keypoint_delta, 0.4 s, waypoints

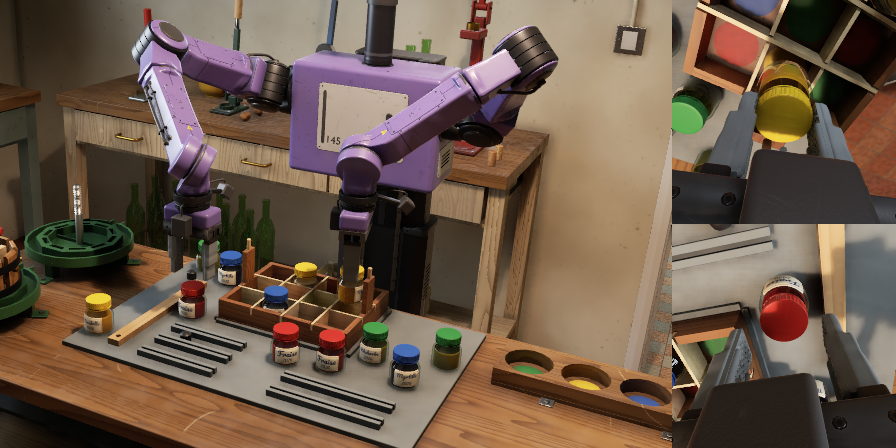R -230 680 1480, 0 100 0, -91 0 42, 60. L 68 656 1460, 0 100 0, 17 0 99, 43. Base. Camera 789, 2 36 93, 100 -6 0

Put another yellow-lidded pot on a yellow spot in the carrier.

R500528500500501501501501501 L500545500498501490502501509 B500500501
